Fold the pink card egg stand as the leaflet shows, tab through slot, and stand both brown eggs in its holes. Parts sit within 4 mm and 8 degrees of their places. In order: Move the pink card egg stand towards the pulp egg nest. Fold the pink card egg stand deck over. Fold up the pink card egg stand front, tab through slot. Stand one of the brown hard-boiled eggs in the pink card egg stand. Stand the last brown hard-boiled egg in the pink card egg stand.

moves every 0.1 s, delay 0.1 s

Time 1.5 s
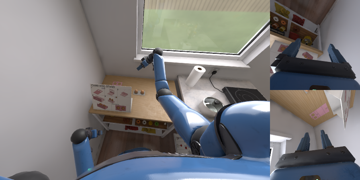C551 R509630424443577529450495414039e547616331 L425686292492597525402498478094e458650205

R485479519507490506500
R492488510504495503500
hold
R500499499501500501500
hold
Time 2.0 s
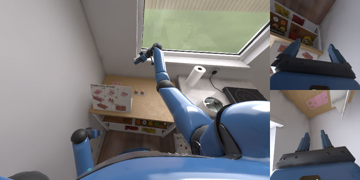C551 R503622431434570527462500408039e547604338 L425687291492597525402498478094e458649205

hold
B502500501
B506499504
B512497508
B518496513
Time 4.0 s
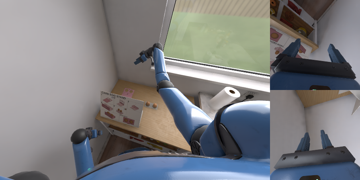C552 R504623430433569527462500408039e547604337 L425687291492597524402498478094e458649204

hold
hold
hold
hold
hold
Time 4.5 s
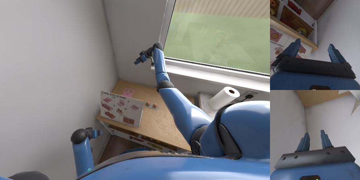C552 R504623431433569528462500408039e547605337 L425687291492597524402498478094e458649204

hold
hold
R500500499 L500500499
R500503500e500503500 L500503500e500503500
R500507501e500507500 L500507501e500507500
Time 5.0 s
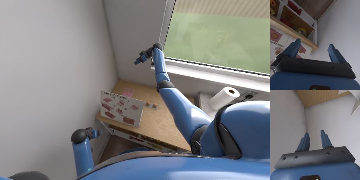C551 R504623431433569528462500408039e547605338 L425687291492597525402498478094e458649205

R500510501e500510500 L500510501e500511500
R500512500e500513500 L500512500e500514500
R500515499e500517500 L500515499e500517500
R500519499e500520500 L500519499e500519500
R500522500e500521500 L500522500e500520500
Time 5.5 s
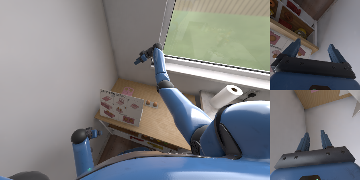C551 R504623431433569528462500408039e547603338 L425687291492597525402498478094e458648205

R500524500e500522499 L500524500e500520499
R500524500e500522499 L500524500e500520499
R500522500e500521500 L500522500e500520499
R500520500e500520500 L500520500e500520500
R500519500e500520500 L500519500e500520500
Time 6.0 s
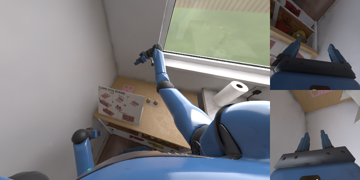C552 R504624431433569528462500408039e547604337 L425688291492597524402498478094e458648204

R500519500e500520500 L500519500e500520500
R500519500e500520500 L500520500e500520500
R500520500e500521500 L500520500e500520500
R500520500e500520500 L500519499e500520500
R500520499e500520500 L500520499e500520500
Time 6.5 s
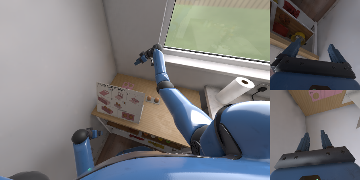C551 R504624431433569528462500408039e547604338 L425688291492597525402498478094e458648204

R500519499e500520500 L500520500e500520500
R500519500e500520500 L500519500e500520500
R500520500e500520500 L500520500e500520500
R500520500e500520500 L500520500e500520500
R500519500e500520500 L500519500e500520500
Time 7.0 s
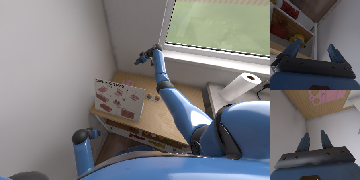C551 R504624431433569528462500408039e547604338 L425689291492597525402498478094e458648204

R500518500e500520500 L500519500e500520500
R500519499e500520500 L500519500e500520500
R500519500e500520500 L500518500e500520500
R500520500e500520500 L500520500e500520500
R500520500e500520500 L500520500e500520500
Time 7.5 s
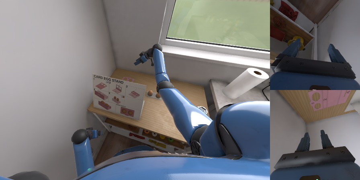C551 R504624431433569528462500408039e547605338 L425688292492597525402498478094e458649204

R500519500e500520500 L500519499e500520500
R500520500e500520500 L500520499e500520500
R500521499e500521500 L500521500e500520500
R500520499e500520500 L500520500e500520500
R500519500e500520500 L500519500e500520500
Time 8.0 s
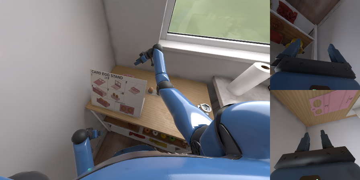C551 R504624431433569528462500408039e547604338 L425688291492597525402498478094e458648204

R500519500e500520500 L500519500e500520500
R500519500e500520500 L500519500e500520500
R500519500e500519500 L500519500e500520500
R500519500e500520500 L500520500e500520500
R500520500e500520500 L500520500e500520500
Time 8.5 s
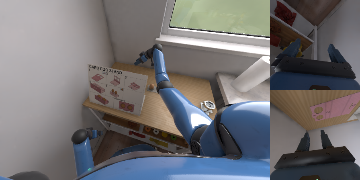C551 R504624431433569528462500408039e547604338 L425688291492597525402498478094e458648204

R500519500e500520500 L500519500e500520500
R500520500e500520500 L500520500e500520500
R500520499e500521500 L500520499e500520500
R500520499e500521500 L500520499e500520500
R500517500e500519500 L500518500e500520500
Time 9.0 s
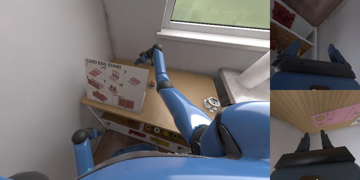C551 R504624431433569528462500408039e547604338 L425688291492597524402498478094e458648204

R500514500e500517501 L500515500e499520501
R500511500e500515501 L500511500e499518502
R500508500e500510501 L500508500e500512501
R500505500 L500505500e500505500
hold
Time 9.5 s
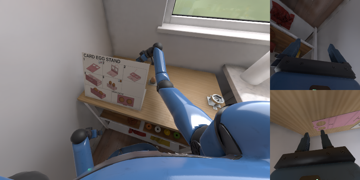C551 R504622431433569528462500408039e547604338 L425686291492597525402498478094e458649205

hold
R496503501
R490506503
R483509506
R477512508
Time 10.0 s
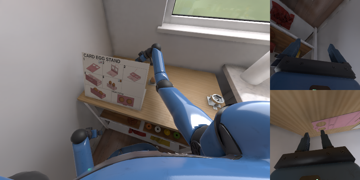C551 R499625432433569527462500408039e545603339 L425686291492597525402498478094e458650205

R475514508
R477515507500501500500
R484514506
R491513503
R497511502
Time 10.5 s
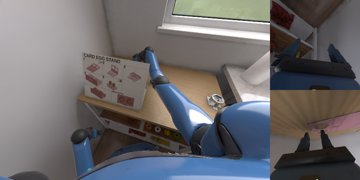C551 R489632436434569528461500408039e540598340 L425687291492597525402498478094e458650205

R499510500
R500507500
R500505500
hold
R500506500
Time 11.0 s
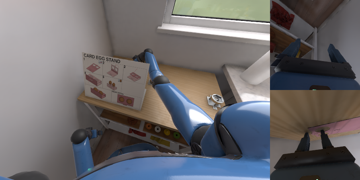C551 R489635436433569528461500408039e539597341 L425687292492597525402498478094e458650205

hold
hold
R499504500500500499486
R499503500500500499471
hold
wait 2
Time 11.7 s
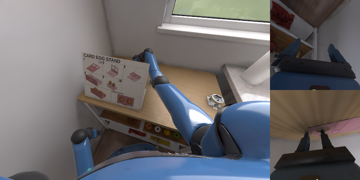C551 R488635436434569528461500408028e539597341 L425687292492597525402498478094e458650205

hold
hold
R500502501
R500500500
R500497500
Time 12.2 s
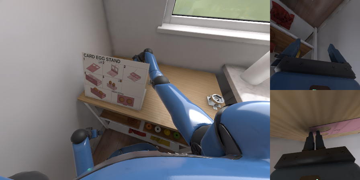C551 R488635436434569528461500408011e539597341 L425687292492597525402498478094e458650205

R502492499
R506487498
R513486497500501500500
R519486496
R523488495499502500500
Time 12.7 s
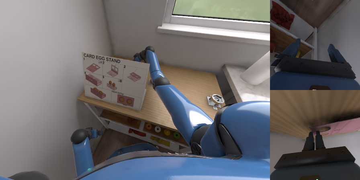C551 R492629435434569529460501408011e541599340 L425687291492597525402498478094e458650205

R522489495
R517493495500501500500
R511495497
hold
R501499500
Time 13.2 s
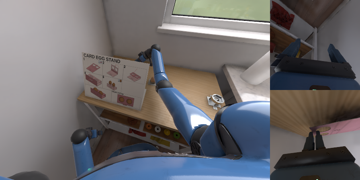C551 R502625433435570530458500409011e546604338 L425687291492597525402498478094e458650205

hold
hold
R500499499 L500499500
R500496499e500497500 L500496500e500496500
R500492500e500492500 L500491500e500491500
R500488500e500487500 L500488500e500487499
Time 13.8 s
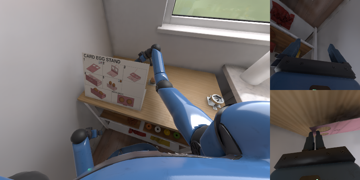C551 R502625433435570530458500409011e546605338 L425686291492597525402498478094e458650205

R500484500e500484500 L500485499e500484499
R500480500e500482500 L500481499e500481500
R500477500e500480500 L500477500e500480501
R500475500e500479500 L500475500e499480501
R500476500e500479500 L500476500e499480501
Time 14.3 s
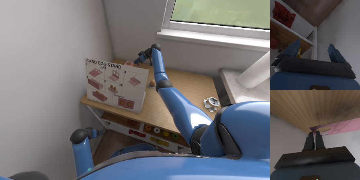C551 R502624433435570530458500409011e546605338 L425685291492597525402498478094e458651205

R500479500e500480500 L500479500e500480500
R500481500e500481500 L500481500e500480500
R500480500e500481500 L500480500e500480500
R500479500e500481500 L500479500e500480500
R500480500e500481500 L500480500e500480500
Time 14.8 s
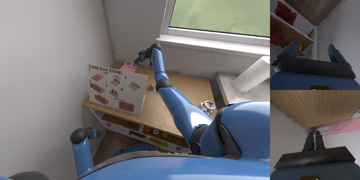C551 R502623433435570530458500409011e546603338 L425685291492597525402498478094e458650205

R500480499e500481500 L500480500e500480500
R500480499e500481500 L500480500e500480500
R500481500e500481500 L500481500e500480499
R501481500e500481500 L500482500e500480499
R501479500e500480500 L500480500e500480500
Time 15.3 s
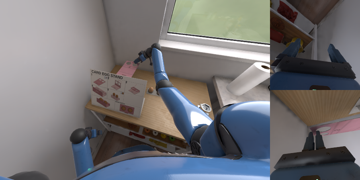C551 R502624433435570530458500409011e546605338 L425685291492597525402498478094e458651205

R500480500e500480500 L500479500e500480500
R500479500e500480500 L500479500e500480500
R500480500e500481500 L500480499e500480499
R500481500e500481500 L500481499e500480499
R500480500e500481500 L500481500e500480500
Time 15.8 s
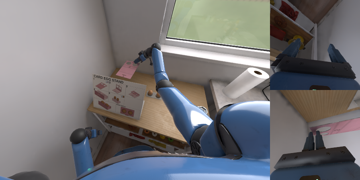C551 R502623433435570530458500409011e546605338 L425685291492597525402498478094e458651205

R500480500e500481500 L500481500e500480500
R500480500e500481500 L500481500e500480500
R500481499e500481500 L500480500e500480500
R500479499e500480500 L500479500e500480500
R500480500e500480500 L500480500e500480500
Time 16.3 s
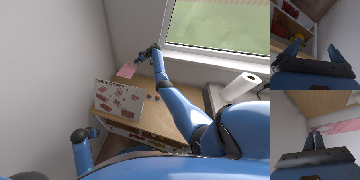C551 R502624433435570530458500409011e546605338 L425685291492597524402498478094e458651205

R500479500e500480500 L500480500e500480500
R500479500e500480500 L500479500e500480500
R500480500e500481500 L500480500e500480500
R500481500e500481500 L500481500e500480499
R500483500e500482499 L500483499e500480499
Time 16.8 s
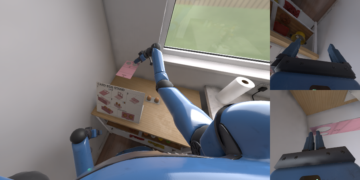C551 R502623433435570530458500409011e546605338 L425685292492597525402498478094e457651205

R500486500e500483499 L500486499e501480498
R500490499e500488499 L500490500e501485498
R500494499e500494499 L500494500e500492499
hold
hold
